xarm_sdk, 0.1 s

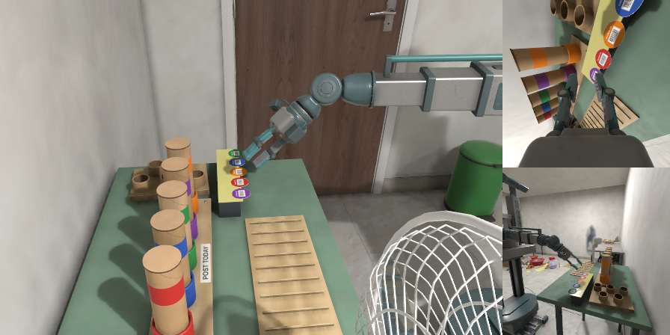R 836 -111 125, 74 14 -66, -61 -29 -74, 30. Base. Camera 923 723 599, -8 -85 -51, -100 9 0
arm.set_servo_cartesian([836.4, -111.4, 124.8, -132.0, -7.3, -72.9])
arm.set_gripper_position(269)
base.move(0.0, 0.0, 0.0)

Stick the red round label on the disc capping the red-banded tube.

arm.set_servo_cartesian([819.0, -119.1, 96.8, -125.4, -3.0, -83.5])
base.move(-0.2, 0.0, 0.0)
